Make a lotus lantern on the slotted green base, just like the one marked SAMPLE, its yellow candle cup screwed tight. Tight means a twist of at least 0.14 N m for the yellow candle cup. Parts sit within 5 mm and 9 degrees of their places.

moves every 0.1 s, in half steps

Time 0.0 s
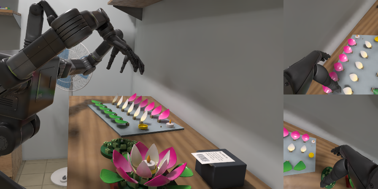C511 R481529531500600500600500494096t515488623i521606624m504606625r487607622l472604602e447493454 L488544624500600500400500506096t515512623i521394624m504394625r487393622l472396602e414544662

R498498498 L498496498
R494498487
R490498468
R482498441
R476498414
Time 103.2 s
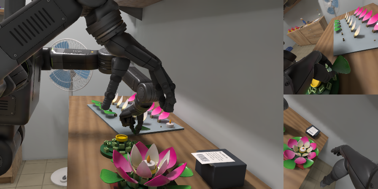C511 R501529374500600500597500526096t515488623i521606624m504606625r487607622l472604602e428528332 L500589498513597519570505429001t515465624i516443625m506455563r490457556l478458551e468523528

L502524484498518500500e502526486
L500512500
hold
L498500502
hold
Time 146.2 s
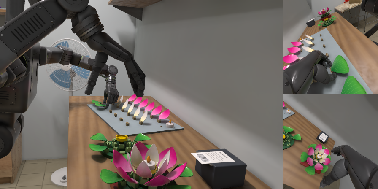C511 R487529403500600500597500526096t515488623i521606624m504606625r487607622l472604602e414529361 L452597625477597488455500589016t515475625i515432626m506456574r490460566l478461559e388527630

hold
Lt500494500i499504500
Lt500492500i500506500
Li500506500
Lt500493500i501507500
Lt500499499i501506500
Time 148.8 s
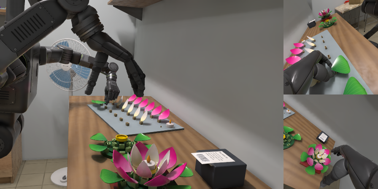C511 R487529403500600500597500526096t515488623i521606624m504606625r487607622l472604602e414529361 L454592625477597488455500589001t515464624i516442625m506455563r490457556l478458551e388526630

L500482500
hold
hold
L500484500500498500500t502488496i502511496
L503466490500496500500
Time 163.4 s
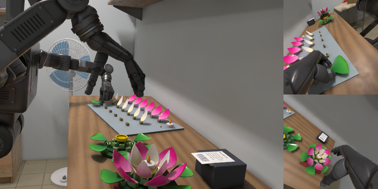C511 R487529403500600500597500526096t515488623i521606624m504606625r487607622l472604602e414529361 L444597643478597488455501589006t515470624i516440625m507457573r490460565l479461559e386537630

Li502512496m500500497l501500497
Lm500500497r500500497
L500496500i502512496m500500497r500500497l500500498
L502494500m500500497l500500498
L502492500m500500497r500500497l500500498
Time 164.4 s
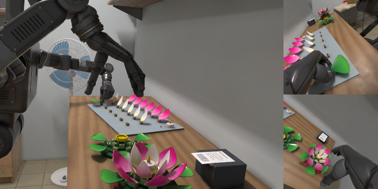C511 R487529403500600500597500526096t515488623i521606624m504606625r487607622l472604602e414529361 L444596643478597488455501589001t515466623i516443624m507456564r490459557l479460552e387537630

L502498500
L502496500
L502494500t501490497i502510497r500499499l500499499
L502488500
L500482500
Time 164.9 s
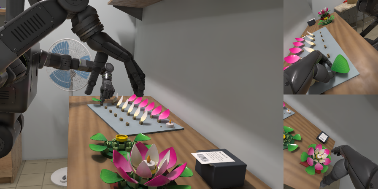C511 R487529403500600500597500526096t515488623i521606624m504606625r487607622l472604602e414529361 L444595643477597488455500589001t515465623i517443625m507455563r490458556l478458551e387537630

L500476500
L500474500
L500482500
hold
hold
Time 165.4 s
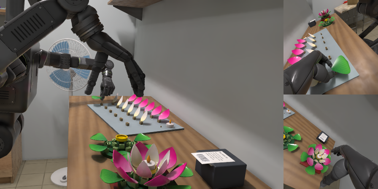C511 R487529403500600500597500526096t515488623i521606624m504606625r487607622l472604602e414529361 L444591643478597488455500589001t515465623i517443625m507455563r490458556l478458551e386535630

L500488500
L500472500
L500450498e497476506
L500436498
L500440498
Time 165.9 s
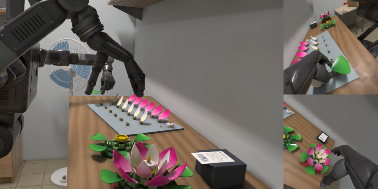C511 R487529403500600500597500526096t515488623i521606624m504606625r487607622l472604602e414529361 L445580643478597488455500589001t515465623i517443625m507455563r490458556l478458551e385531631

L500460500
L500482500500500502500t502490497r500499500
L500494500
hold
hold
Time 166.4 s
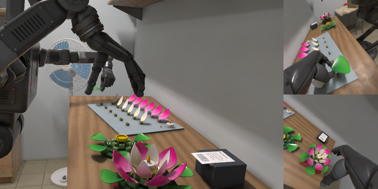C511 R487529403500600500597500526096t515488623i521606624m504606625r487607622l472604602e414529361 L444577643477597488455500589001t516465623i517443625m507455563r490457556l478458551e385530631

B504499500
B516496500
B531491500
B543488500
B548487500
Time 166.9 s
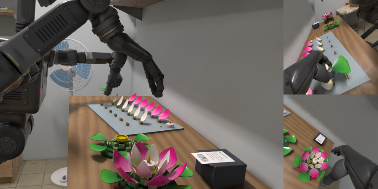C511 R501529403500600500597500525096t515488623i521606624m504606625r487607622l472604602e426529361 L459577643477597488455500589001t516465623i517443625m507455563r490457556l478458551e398530630

L506498499 B545488500
B534491500
B517495500
hold
hold
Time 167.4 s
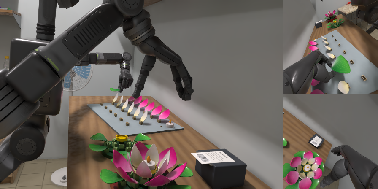C511 R514529403500600500597500526096t515488623i521606624m504606625r487607622l472604602e441529361 L471576643477597488455500589001t516465623i517443625m507455563r490457556l478458551e411530631

hold
hold
hold
hold
hold
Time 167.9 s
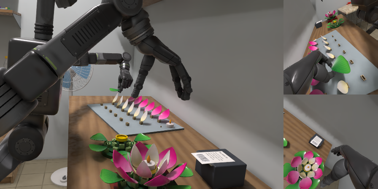C511 R514529403500600500597500525096t515488623i521606624m504606625r487607622l472604602e441529361 L472577643477597488455500589001t516465623i517443625m507455563r490457556l478458551e412530630

hold
L500480488500506500500t503489497i501511496
L502462470500512500500
L508458432500522500500t502488497i501512496
L513470397500530500500t501488496
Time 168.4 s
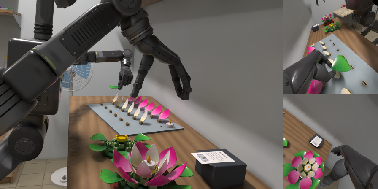C511 R514529403500600500597500526096t515488623i521606624m504606625r487607622l472604602e441529361 L472570634476597491465500594001t517465624i516443625m507455563r490457556l478458551e411529631

L515484369498540500500
L514498359496546499500e516500498
L517508355496550499500e533502495
L517510355496552499500e552512489
L517512355496556499500e571518482
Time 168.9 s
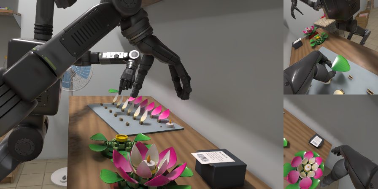C511 R514529403500600500597500526096t515488623i521606624m504606625r487607622l472604602e441529361 L476571598475597501508501600001t517465624i516443625m507455563r490457556l478458551e417530630

L515514355496558499500e585518474
L515514355496558499500e596518465
L515514357496560499500e606518453
L514514359496560499500e614518438
L513512356496558499500e616518422
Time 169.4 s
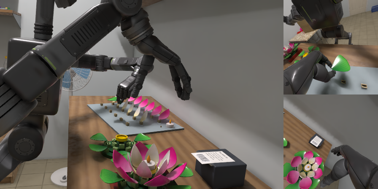C511 R514529403500600500597500526096t515488623i521606624m504606625r487607622l472604602e441529361 L479575560478597511558504581001t517465624i516443625m507455563r490457556l478458551e442534618

L513512356498558500500e617518406
L512512358498556500500e613500393
L512514360496554499500t499489496i502513495e604488382
L512514360496550501500e592478370
L512522364498548502500e577484362
